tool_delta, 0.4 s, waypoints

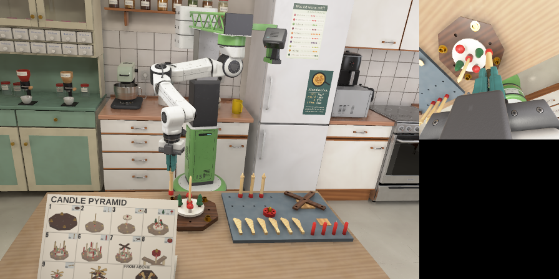R -123 604 1212, 1 100 1, -97 0 26, 8. Base. Camera 834, 2 36 93, 100 -6 0

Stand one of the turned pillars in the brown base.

R505504554500500500492 B500500500
